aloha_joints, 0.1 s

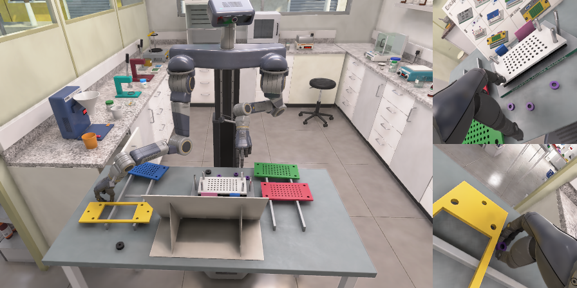R joints 15 22 25 77 -38 -73 53, 416 -533 15, 1 0 -100, 0 -100 0, 13, tips 15 31 125, 24 58 126, 7 60 125, -10 43 56, -22 42 51. L joints -14 -42 -47 135 -56 -76 46, 202 61 108, -1 1 -100, -100 0 1, 96, tips 15 12 123, 23 -102 126, 6 -106 125, -10 -40 69, -21 -39 61. Torso joints 691. Base. Camera 1283 -4 854, -85 -4 -52, -3 100 -2
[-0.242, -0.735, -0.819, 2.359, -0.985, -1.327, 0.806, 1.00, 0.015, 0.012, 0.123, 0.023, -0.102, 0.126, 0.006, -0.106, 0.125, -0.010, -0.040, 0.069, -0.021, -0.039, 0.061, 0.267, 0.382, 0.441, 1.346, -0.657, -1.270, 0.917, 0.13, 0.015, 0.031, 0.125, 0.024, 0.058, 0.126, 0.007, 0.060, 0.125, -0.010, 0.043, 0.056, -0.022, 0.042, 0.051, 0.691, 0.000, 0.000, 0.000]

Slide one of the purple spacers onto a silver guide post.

[-0.243, -0.736, -0.817, 2.359, -0.985, -1.326, 0.806, 0.98, 0.015, 0.010, 0.124, 0.023, -0.103, 0.125, 0.006, -0.103, 0.125, -0.010, -0.040, 0.066, -0.021, -0.039, 0.060, 0.253, 0.382, 0.433, 1.410, -0.652, -1.326, 0.877, 0.00, 0.017, 0.045, 0.122, 0.022, 0.051, 0.124, 0.006, 0.054, 0.123, -0.010, 0.044, 0.055, -0.022, 0.042, 0.051, 0.691, 0.000, 0.000, 0.000]
